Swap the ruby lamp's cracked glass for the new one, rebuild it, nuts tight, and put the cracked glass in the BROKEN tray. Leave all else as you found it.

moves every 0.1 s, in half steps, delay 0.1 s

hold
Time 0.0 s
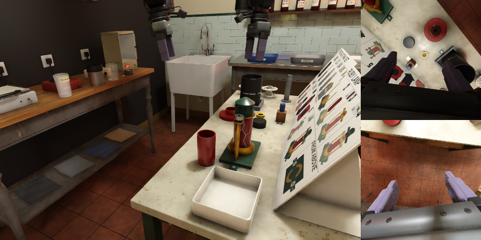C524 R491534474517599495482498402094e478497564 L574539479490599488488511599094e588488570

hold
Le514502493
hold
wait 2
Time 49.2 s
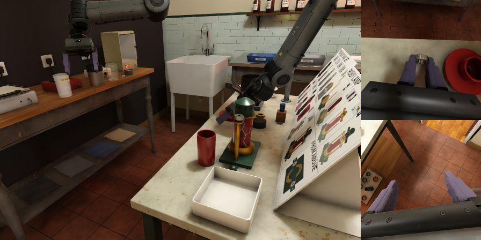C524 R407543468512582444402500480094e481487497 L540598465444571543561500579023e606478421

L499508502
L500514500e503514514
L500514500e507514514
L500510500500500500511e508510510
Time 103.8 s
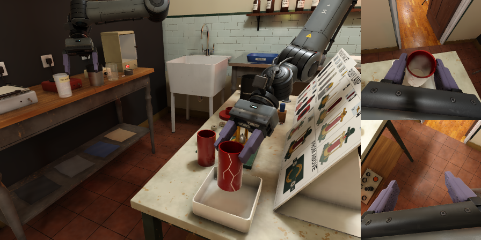C524 R407543469512582444402500480094e481487497 L526569354438555444433500574055e614473415

hold
L499520502
L500540500
L499548502
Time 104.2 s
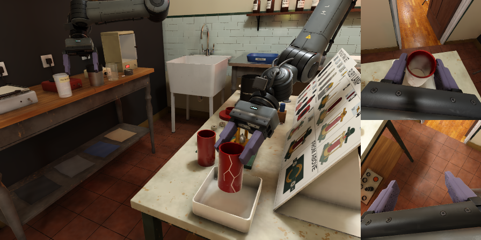C524 R407543468512582444402500480094e481487497 L526570354438555444433500574055e612474416

L500544500
L500530500
L500520500
L501512498
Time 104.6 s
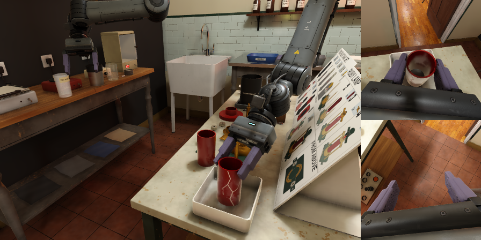C524 R407543469512582444402500480094e481487497 L526580354438555444433500574055e600481426

L500508500500500500521
hold
hold
hold
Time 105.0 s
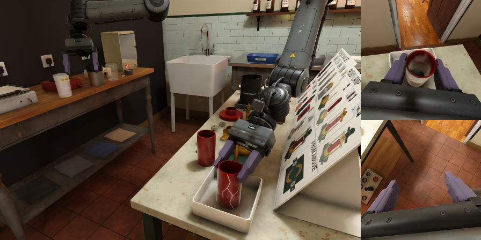C524 R407543468512582444402500480094e481487497 L526582354438555444433500574064e598482428

hold
hold
hold
hold
L502480501
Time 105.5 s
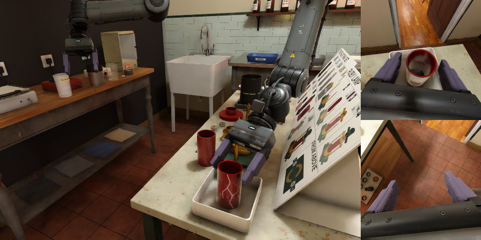C524 R407543468512582444402500479094e481487497 L526582354438555444433500574076e598482428

L503458502
L506448509
L497448538500498500500
L491452563500494500500
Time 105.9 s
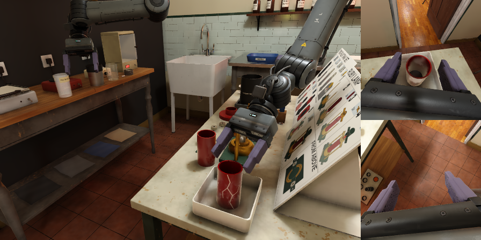C524 R407543468512582444402500479094e481487497 L527573356439555444432500574076e610476419

L488460575501492498500e540480483
L484466585501492498500
L483468586502492501500
L484476592502490501500
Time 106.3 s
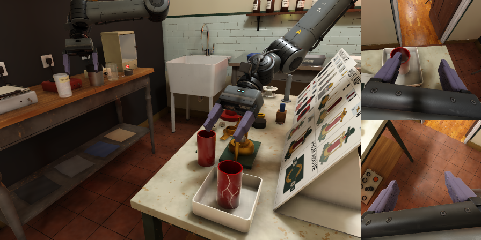C524 R407543468512582444402500479094e480487497 L524563376443557440428500569076e621472415

L484484592500490500500
L484502587500490500500
L486530577500490500500
L490550560500492500500
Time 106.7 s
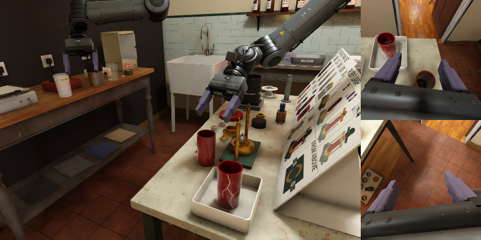C524 R407543468512582444402500479094e481487497 L521562393448557437423500564076e619476418

L494552532
L498542511500498500500
L501522503
hold
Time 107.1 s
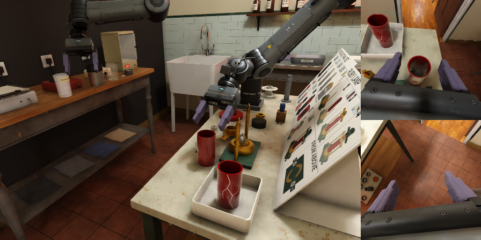C524 R407543468512582444402500480094e481487497 L520573400450557435421500561076e612483427

hold
L499514494
L496528491
L494534491
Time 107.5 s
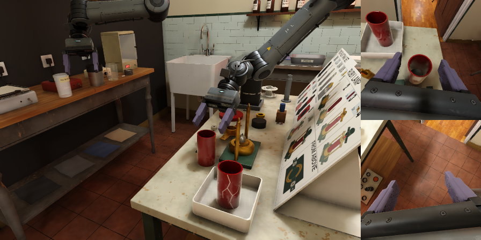C524 R407543468512582444402500480094e481487497 L519576399450557435421500561076e610485428

L495534492
L496528495
L496520495
L498510496
